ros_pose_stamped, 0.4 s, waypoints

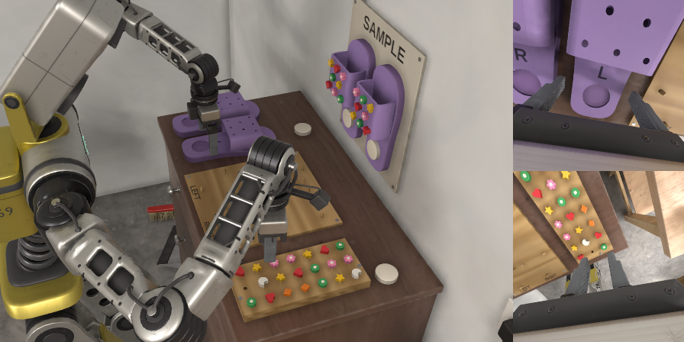R 376 -350 152, 0 0 -100, -30 -95 0, 30. L 422 177 17, 0 0 -100, -6 -100 0, 104. Base. Camera 100 -985 920, 28 71 -65, 93 -37 0
right_pose: {position: {x: 0.3758, y: -0.3502, z: 0.1517}, orientation: {x: -0.989, y: 0.151, z: 0.001, w: 0.001}}
right_gripper: {position: 0.0300}
left_pose: {position: {x: 0.4224, y: 0.1771, z: 0.0172}, orientation: {x: 1.000, y: -0.028, z: 0.002, w: 0.002}}
left_gripper: {position: 0.1040}
base: {forward: 0.0000, left: 0.0000, turn_left: 0.000}

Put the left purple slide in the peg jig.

right_pose: {position: {x: 0.3763, y: -0.3503, z: 0.1514}, orientation: {x: -0.989, y: 0.151, z: 0.002, w: 0.001}}
left_pose: {position: {x: 0.4422, y: 0.1763, z: -0.0051}, orientation: {x: 0.999, y: -0.032, z: -0.002, w: 0.001}}
